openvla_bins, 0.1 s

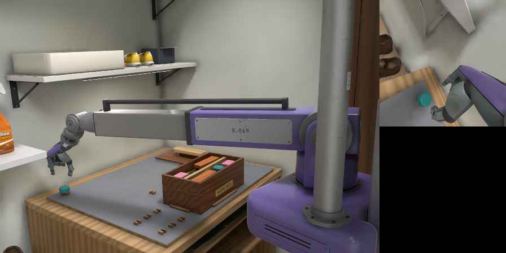R -474 169 1293, 8 91 41, -97 -2 24, 32, tips 15 12 122, 15 83 123, 6 36 87, -9 31 78, -18 32 70. Base. Camera 535, -3 -97 -22

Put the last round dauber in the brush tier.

128 128 128 128 128 128 90 128 128 128 128 128 128 128 128 128 128 128 128 128 128 128 128 128 128
